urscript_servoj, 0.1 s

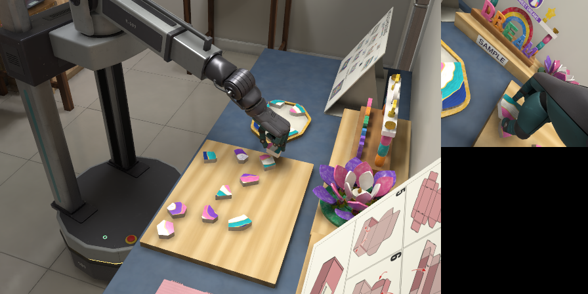R joints 4 76 105 18 -41 -29, 723 -2 869, 2 0 -100, 97 25 2, 19, tips 15 18 122, 15 70 123, 7 33 70, -8 29 65, -17 31 57. Torso joints 709. Base. Camera 1160 -957 1682, -44 65 -62, 83 56 0
servoj([0.0783, 1.3239, 0.105, 0.3063, -0.7086, -0.4987])
rq_move(204)
set_thumb([0.015, 0.018, 0.122])
set_index([0.015, 0.070, 0.123])
set_middle([0.007, 0.033, 0.070])
set_ring([-0.008, 0.029, 0.065])
set_little([-0.017, 0.031, 0.057])
set_torso([0.709])
set_base([0.000, 0.000, 0.0000])

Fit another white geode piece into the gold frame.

servoj([-0.0444, 1.3177, 0.094, 0.1640, -0.6575, -0.2570])
rq_move(246)
set_thumb([0.016, 0.032, 0.119])
set_index([0.016, 0.056, 0.121])
set_ring([-0.008, 0.029, 0.063])
set_little([-0.017, 0.031, 0.058])
